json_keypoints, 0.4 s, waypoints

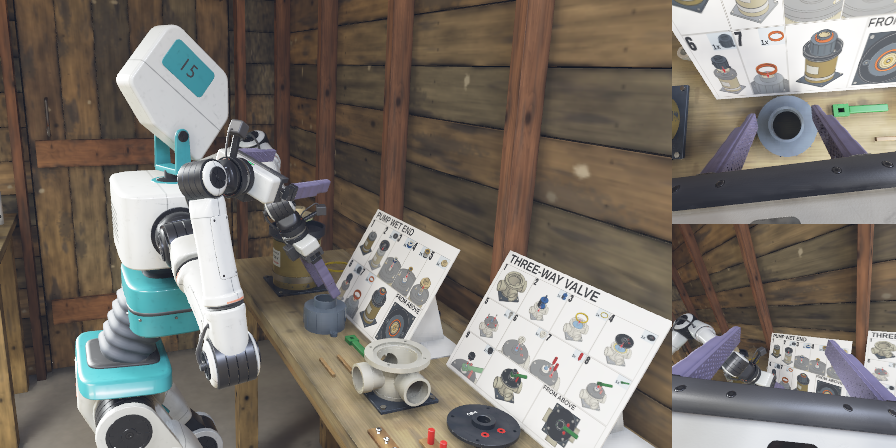R 250 -337 462, 82 56 -7, 51 -79 -33, 128. L 431 -90 110, 50 2 -87, 4 -100 0, 82. Base. Camera -159 -1420 656, 40 88 -25, 91 -41 2
{"right": {"points": [151.5, -404.2, 470.1, 212.4, -278.1, 486.3, 288.3, -395.3, 437.2]}, "left": {"points": [371.1, -92.1, 213.7, 432.7, -140.8, 109.6, 429.0, -39.1, 109.6]}, "base": [0.0, 0.0, 0.000]}

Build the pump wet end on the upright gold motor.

{"right": {"points": [151.5, -404.0, 470.3, 212.4, -277.9, 486.4, 288.3, -395.1, 437.4]}, "left": {"points": [372.3, -92.4, 182.7, 434.0, -141.2, 78.8, 430.3, -39.6, 78.6]}}
